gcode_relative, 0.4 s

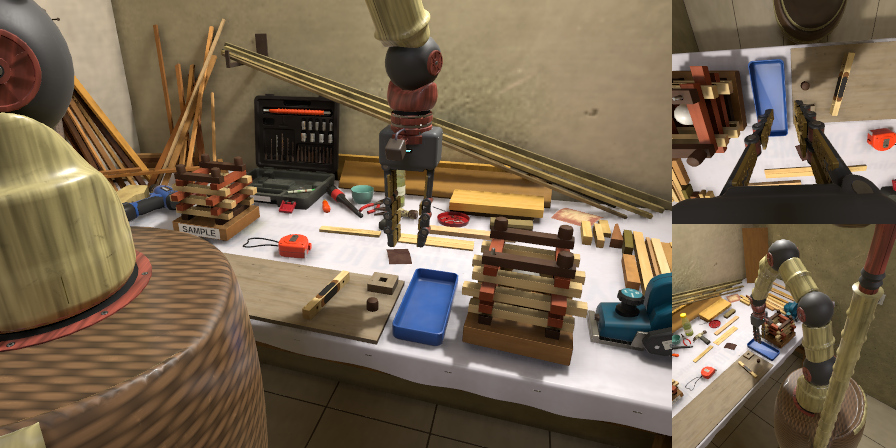R 424 -364 159, 0 0 -100, 32 95 0, 34. Base. Camera -325 -288 503, 92 6 -40, 5 -100 -3

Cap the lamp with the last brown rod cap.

G91 G1 X-3.9 Y48.9 Z-69.9 A-0.3 B-0.4 C0.7 S34.0
